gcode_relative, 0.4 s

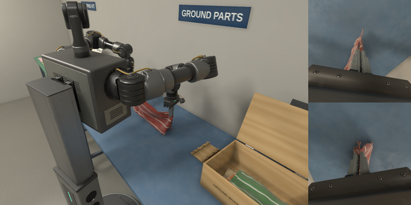R 482 -168 143, 0 0 -100, -100 -3 0, 4. L 494 190 205, 0 -9 -100, 100 0 0, 2. Base. Camera -370 -711 803, 68 54 -49, 62 -79 -1

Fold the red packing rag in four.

T1 G91 G1 X17.4 Y-6.5 Z28.8 A0.0 B-0.1 C-0.6 S6.4
T2 G91 G1 X11.2 Y9.3 Z2.8 A2.1 B0.4 C-0.1 S0.0
